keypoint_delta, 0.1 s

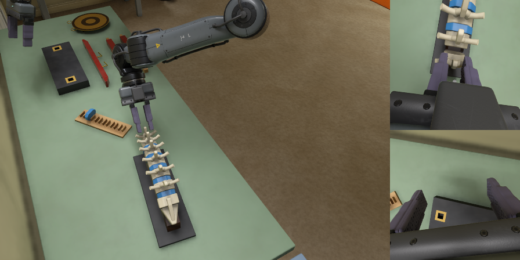R -606 595 1012, -22 91 -35, -76 7 65, 94. L -142 671 658, 22 74 -63, -94 0 -33, 24. Base. Camera 809, 0 72 69, 100 0 0

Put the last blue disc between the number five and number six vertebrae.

L500499500500500500500500500
